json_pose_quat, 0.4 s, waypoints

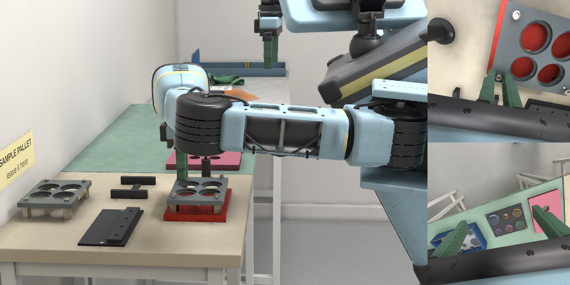R 375 -398 247, 0 0 -100, 0 100 0, 110. L 512 41 56, 0 0 -100, -13 99 0, 14. Base. Camera 127 1398 511, 22 -94 -26, -98 -22 -2
{"right": {"position": [0.375, -0.398, 0.247], "rotation": [0.000, 0.000, 1.000, 0.000], "gripper": 0.110}, "left": {"position": [0.512, 0.041, 0.056], "rotation": [0.001, 0.066, -0.998, -0.001], "gripper": 0.014}, "base": [0.000, 0.000, 0.000]}

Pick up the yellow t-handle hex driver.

{"left": {"position": [0.512, 0.041, 0.057], "gripper": 0.023}}
